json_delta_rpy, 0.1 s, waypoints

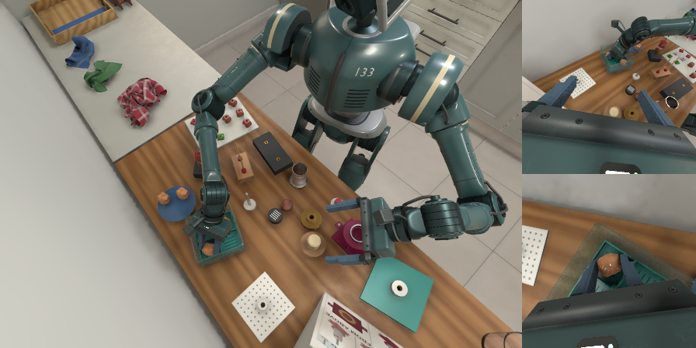R 654 -98 40, 53 11 -84, 20 -98 0, 40. L 479 189 268, 43 -71 -56, -88 -46 -10, 110. Base. Camera 688 193 866, -35 -33 -88, -58 81 -7

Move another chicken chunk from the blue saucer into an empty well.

{"right": {"position": {"x": 0.6, "y": 0.1, "z": -6.2}, "rotation": {"roll": 0.1, "pitch": -0.1, "yaw": 0.6}, "grip": 0.33}, "left": {"position": {"x": -0.1, "y": -0.1, "z": 0.1}}, "base": {"forward": 0.2, "left": -0.3, "turn_left": 0.0}}
